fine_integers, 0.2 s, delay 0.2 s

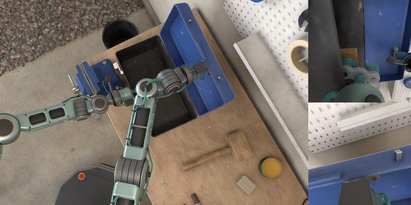R 856 -361 270, 64 -72 -26, -75 -66 0, 40. L 732 -131 132, 67 -73 -17, -12 -33 94, 0. Camera 519 -229 1124, 16 4 -99, 30 -95 2
85595,-36084,27013,19717,-8889,15045,4000,73236,-13108,13188,17647,3825,7659,0

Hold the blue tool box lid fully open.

85627,-36148,26990,19720,-8882,15059,4000,73157,-13163,12269,17400,3713,7667,0
